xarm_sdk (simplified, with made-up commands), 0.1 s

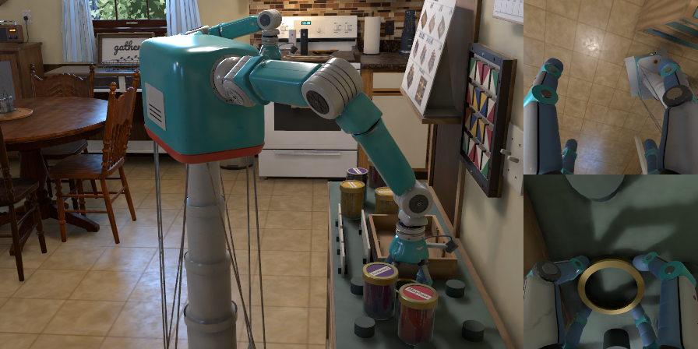R 237 -664 22, 0 1 -100, -99 -17 -1, 67, tips 0 -40 123, 41 0 123, 0 40 123, -40 0 123. L 390 341 319, 0 0 -100, 53 -85 0, 126, tips 0 73 123, 73 0 123, 0 -73 123, -73 0 123. Base. Camera -527 -1585 687, 39 86 -32, 91 -42 -2
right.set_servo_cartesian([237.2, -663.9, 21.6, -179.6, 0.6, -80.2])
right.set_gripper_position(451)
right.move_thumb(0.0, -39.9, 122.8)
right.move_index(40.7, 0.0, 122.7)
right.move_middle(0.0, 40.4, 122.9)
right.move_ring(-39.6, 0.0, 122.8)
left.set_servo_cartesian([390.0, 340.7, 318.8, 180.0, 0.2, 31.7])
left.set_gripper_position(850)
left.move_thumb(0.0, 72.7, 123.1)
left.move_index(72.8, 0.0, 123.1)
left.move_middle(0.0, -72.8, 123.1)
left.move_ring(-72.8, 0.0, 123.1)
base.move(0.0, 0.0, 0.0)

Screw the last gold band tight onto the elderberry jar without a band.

right.set_servo_cartesian([238.0, -663.7, 25.6, -179.6, 0.6, -79.7])
right.set_gripper_position(350)
right.move_thumb(0.0, -27.9, 120.4)
right.move_index(23.7, 0.0, 119.2)
right.move_middle(0.0, 23.2, 119.3)
right.move_ring(-22.5, 0.0, 119.2)
left.set_servo_cartesian([390.0, 340.8, 318.8, 180.0, 0.2, 31.7])
